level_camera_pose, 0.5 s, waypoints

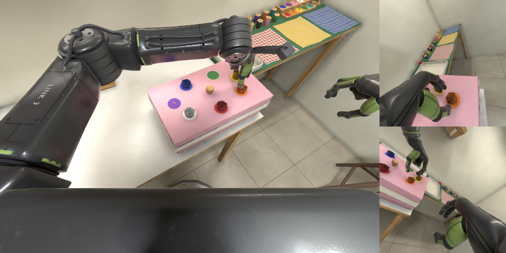R 415 349 258, -1 96 26, -26 -26 93, 43, tips 15 18 124, 24 76 125, 6 76 125, -10 40 66, -21 39 59. L 181 382 386, 17 98 -5, -40 2 -91, 37, tips 15 -20 124, 24 -73 125, 6 -73 125, -10 -40 66, -21 -39 60. Base. Head 0 62. Camera 567, 0 88 47, 100 0 0
R604587314499596526474474593043t500500500i500500500m500500500r500500500l500500500 L545595346517598495460502409037t500500500i500500500m500500500r500500500l500500500 B500500500 E500500

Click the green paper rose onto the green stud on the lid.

L511591349516599498490500401037t499500500i500499500
